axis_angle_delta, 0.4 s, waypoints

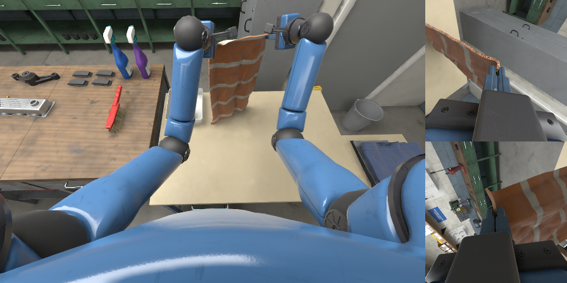R 742 -262 1257, 84 21 -50, -49 -7 -87, 7. L 688 -44 1259, 77 -30 -57, 58 -6 81, 4. Base. Camera 96 -4 1616, 48 -3 -88, -6 -100 0

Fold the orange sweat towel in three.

right position: -2.5 -1.5 4.0; rotation: 0.21 -0.26 -0.94 4.0; gripper: 0.5
left position: 0.2 -0.6 3.8; rotation: -0.47 -0.85 -0.22 4.6; gripper: 0.2
base: 0.0 0.0 0.0
